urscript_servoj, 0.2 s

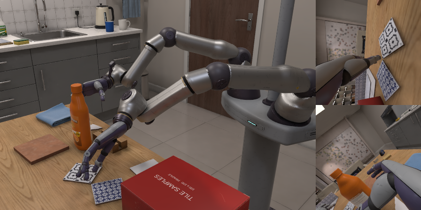R joints 11 62 75 -70 -41 108, 780 -159 151, 24 93 -26, 97 -26 -1, 99, tips 17 -6 137, 28 109 138, 5 109 138, -17 109 133. L joints -8 78 53 -99 58 58, 782 248 65, 1 74 -67, -99 -6 -8, 34, tips 83 -85 101, 32 -144 121, 5 -127 139, -20 -137 125. Camera 906 998 589, -32 -87 -38, -94 35 -1
servoj([0.1874, 1.0847, 1.3162, -1.2245, -0.7174, 1.8868]) # right
rq_move(16) # right
set_thumb([0.017, -0.006, 0.137]) # right
set_index([0.028, 0.109, 0.138]) # right
set_middle([0.005, 0.109, 0.138]) # right
set_ring([-0.017, 0.109, 0.133]) # right
servoj([-0.1458, 1.3569, 0.9267, -1.7360, 1.0087, 1.0155]) # left
rq_move(174) # left
set_thumb([0.083, -0.085, 0.101]) # left
set_index([0.032, -0.144, 0.121]) # left
set_middle([0.005, -0.127, 0.139]) # left
set_ring([-0.020, -0.137, 0.125]) # left

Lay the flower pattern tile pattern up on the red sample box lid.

rq_move(15) # right
servoj([-0.1458, 1.3568, 0.9270, -1.7366, 1.0086, 1.0165]) # left
rq_move(102) # left
set_thumb([0.024, 0.009, 0.137]) # left
set_index([0.029, -0.117, 0.137]) # left
set_middle([0.005, -0.040, 0.106]) # left
set_ring([-0.011, -0.031, 0.091]) # left
